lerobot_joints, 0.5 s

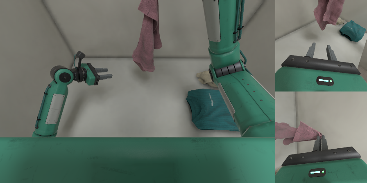R joints 68 15 -29 116 36 -98 -60, 635 -63 1472, 81 39 -43, 39 18 90, 4. L joints 9 26 -7 124 61 -72 -26, 541 160 1122, 49 -71 -50, -82 -57 0, 40. Torso joints 820. Base. Head 0 57. Camera 125 1 1597, 54 0 -84, 0 -100 0
{"right_j1.pos": 68.2, "right_j2.pos": 14.9, "right_j3.pos": -29.4, "right_j4.pos": 115.7, "right_j5.pos": 35.8, "right_j6.pos": -98.3, "right_j7.pos": -60.5, "right_grip.pos": 4, "left_j1.pos": 8.9, "left_j2.pos": 25.8, "left_j3.pos": -6.5, "left_j4.pos": 124.0, "left_j5.pos": 61.4, "left_j6.pos": -72.0, "left_j7.pos": -26.3, "left_grip.pos": 36, "t1.pos": 819.7, "forward.pos": 0.0, "left.pos": 0.0, "turn_left.pos": 0.0, "pan.pos": 0.1, "tilt.pos": 57.4}

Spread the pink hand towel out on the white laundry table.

{"right_j1.pos": 68.1, "right_j2.pos": 14.9, "right_j3.pos": -29.4, "right_j4.pos": 115.8, "right_j5.pos": 35.7, "right_j6.pos": -98.2, "right_j7.pos": -60.5, "right_grip.pos": 0, "left_j1.pos": 8.9, "left_j2.pos": 25.8, "left_j3.pos": -6.5, "left_j4.pos": 124.0, "left_j5.pos": 61.3, "left_j6.pos": -72.0, "left_j7.pos": -26.3, "left_grip.pos": 36, "t1.pos": 819.8, "forward.pos": 0.0, "left.pos": 0.0, "turn_left.pos": 0.0, "pan.pos": 0.1, "tilt.pos": 57.4}
